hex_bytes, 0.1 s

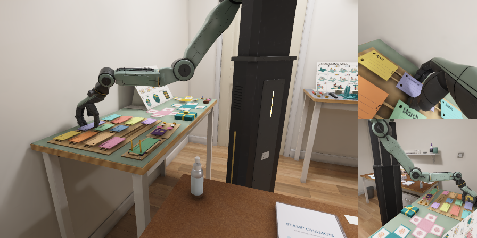R -440 318 948, 0 100 0, -93 0 37, 57, tips 19 17 149, 31 94 150, 8 94 150, -13 49 80. Base. Camera 342, 0 30 95, 100 1 0

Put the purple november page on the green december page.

80080080080080080097A8008008008017E98018007E5800800800800800800800
